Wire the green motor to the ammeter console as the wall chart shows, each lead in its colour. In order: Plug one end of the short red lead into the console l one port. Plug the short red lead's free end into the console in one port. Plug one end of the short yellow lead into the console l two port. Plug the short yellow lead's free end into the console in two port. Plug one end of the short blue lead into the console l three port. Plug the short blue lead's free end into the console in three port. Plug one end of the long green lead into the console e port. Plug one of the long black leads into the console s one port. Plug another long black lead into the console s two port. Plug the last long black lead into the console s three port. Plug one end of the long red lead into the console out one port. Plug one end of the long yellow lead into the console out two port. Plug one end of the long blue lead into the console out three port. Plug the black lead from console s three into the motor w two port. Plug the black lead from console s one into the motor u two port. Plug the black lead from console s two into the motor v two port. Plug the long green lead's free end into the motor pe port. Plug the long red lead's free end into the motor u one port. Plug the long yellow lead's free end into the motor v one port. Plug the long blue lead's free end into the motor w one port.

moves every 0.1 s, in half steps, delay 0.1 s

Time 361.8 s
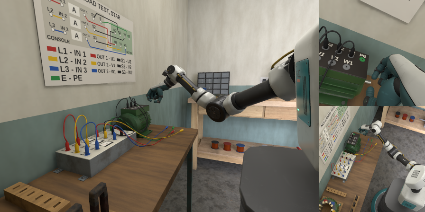C510 R492537481476597492416483552007t517531607i518563608m506544574r490540566l479539559e568534419

R543530502529478484500
R543534502529478484500
R542536504531478485500
R542538504531478483500
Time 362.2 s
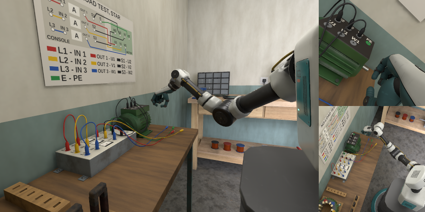C510 R501544483486599509408484535007t517531607i518563608m506544574r490540566l479539559e577539418

R543540502531478483500
R543542502529478484500
R543546502529478484500
R542546504531478485500
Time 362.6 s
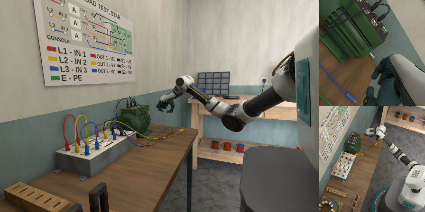C510 R509552485494596527403488519007t517531607i518563608m506544574r490540566l479539559e585543418

R540546504529480484500
R538544503526482486500
R529536501521486489500
R521524499514490493500
